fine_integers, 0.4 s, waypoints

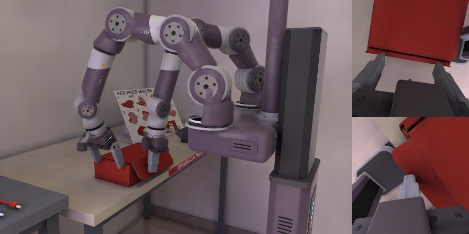R 312 87 54, 11 0 -99, 89 -44 10, 0. L 433 179 86, -1 -42 -91, -100 0 0, 93. Base. Camera -273 951 435, 49 -85 -18, -87 -50 2
31238,8744,5439,26146,16256,1421,0,43261,17866,8649,19754,-19811,4335,9344,0,0,0

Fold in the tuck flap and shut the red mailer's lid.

33413,8643,6635,25554,15910,2638,0,43205,17850,7902,19831,-19884,4173,9358,-9,19,-2
